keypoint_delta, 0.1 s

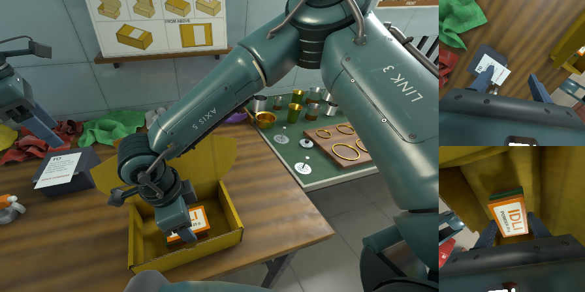R -72 392 208, 20 98 6, -33 1 95, 65. L -351 228 319, 13 98 14, 64 3 -77, 73. Base. Camera 439, 0 64 77, 100 0 0

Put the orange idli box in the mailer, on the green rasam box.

R500500500503500491497500509 L500500500 B500500500
